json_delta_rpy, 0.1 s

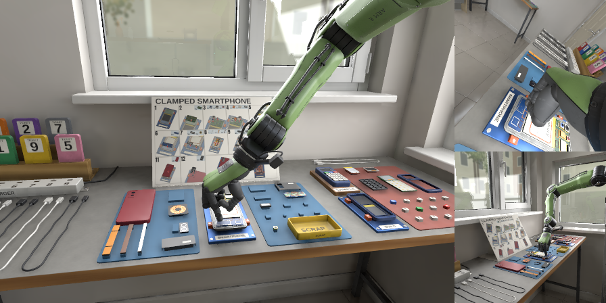R 304 -435 34, 0 0 -100, 100 -1 0, 0, tips 21 44 80, 17 47 124, 6 44 74, -10 40 66. Base. Camera 383 94 375, -16 -93 -32, -99 17 2

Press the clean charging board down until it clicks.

{}
